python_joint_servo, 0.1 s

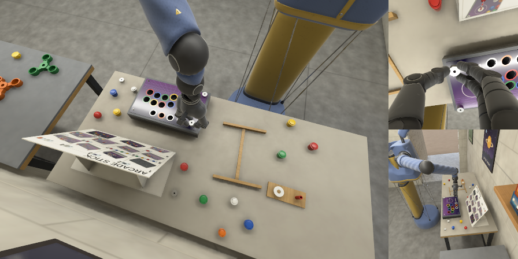R joints 104 46 -129 110 -61 0 -111, 689 -322 111, -1 0 -100, -14 -99 1, 13, tips 0 -18 176, 15 17 177, -15 17 177. Torso joints 821. Base. Camera 971 -183 765, -36 -17 -92, -40 92 -1
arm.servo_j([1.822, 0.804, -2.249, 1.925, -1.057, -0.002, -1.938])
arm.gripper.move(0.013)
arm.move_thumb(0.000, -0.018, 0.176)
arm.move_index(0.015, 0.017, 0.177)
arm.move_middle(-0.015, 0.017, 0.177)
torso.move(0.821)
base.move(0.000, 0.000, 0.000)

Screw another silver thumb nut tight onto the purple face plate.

arm.servo_j([1.776, 0.821, -2.191, 1.931, -1.092, -0.028, -2.330])
arm.gripper.move(0.000)
arm.move_thumb(0.000, -0.013, 0.173)
arm.move_index(0.015, 0.011, 0.176)
arm.move_middle(-0.015, 0.013, 0.176)
torso.move(0.818)
